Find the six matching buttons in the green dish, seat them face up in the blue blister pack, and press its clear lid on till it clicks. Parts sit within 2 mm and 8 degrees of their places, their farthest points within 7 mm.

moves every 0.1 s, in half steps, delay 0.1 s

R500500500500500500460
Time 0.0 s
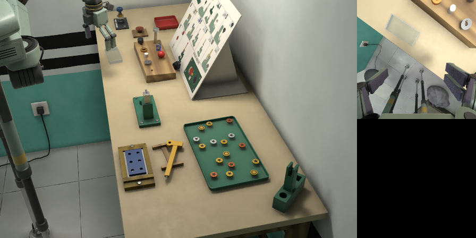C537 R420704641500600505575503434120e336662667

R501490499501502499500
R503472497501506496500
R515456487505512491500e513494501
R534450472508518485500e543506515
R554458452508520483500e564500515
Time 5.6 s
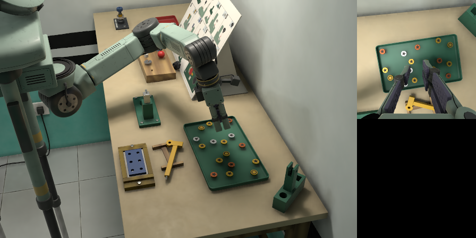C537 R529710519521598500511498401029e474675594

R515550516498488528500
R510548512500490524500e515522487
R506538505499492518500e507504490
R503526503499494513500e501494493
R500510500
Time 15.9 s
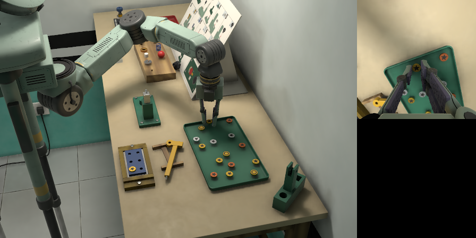C537 R521724545501600500599499487020e459673611

R459466468501536501500e501494496
R443486456501536501500
R433498449499536501500
R430500447499538501500
R431500448499538501500
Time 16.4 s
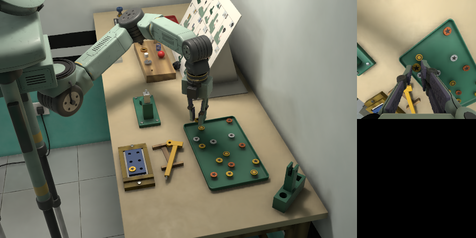C537 R509718535501600500590499457020e459671610

R430502447499536501500
R430500447499536501500e519504482
R428500445501538501500e523502478
R430500447501536501500e524500473
R428500445499538501500
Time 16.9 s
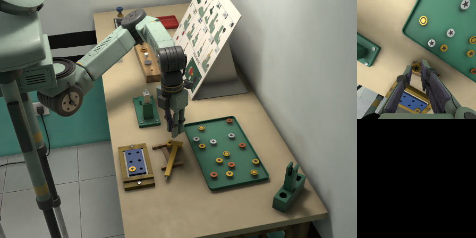C537 R490718521500600500570500429020e463671606

R429500444499538501500
R431500445499536501500
R430500447500536500500
R430500447499538501500
R440502453499536501500e532502450
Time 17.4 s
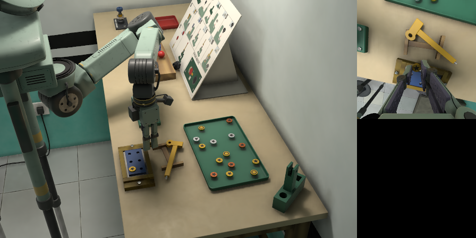C537 R471718506501600500542500409020e470669596

R450508463499530501500
R468518476500518500500
R479522484
R491514492
R499506499499500501500
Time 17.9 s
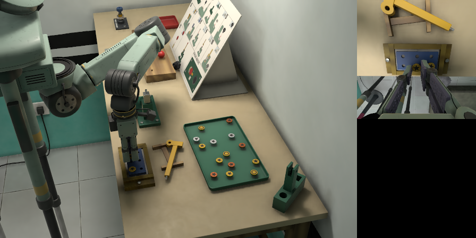C537 R459721497500600500521500402020e476669586

hold
hold
R500500500
R500504500
R500508500
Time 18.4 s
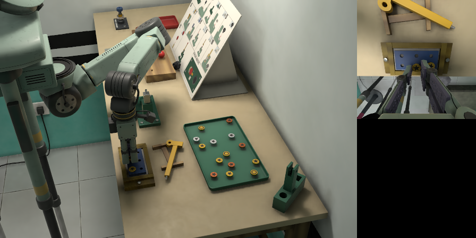C537 R459722497500600500521500402020e476669586

R500510500
R500510500
R500510500
R500510500
R500506500501500499500
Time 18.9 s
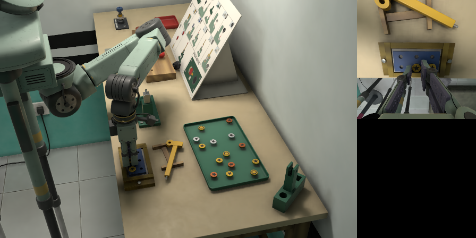C537 R459724497500600500521500402020e476670586

hold
hold
R500500500
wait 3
R500500500500500500510
R500500500500500500504
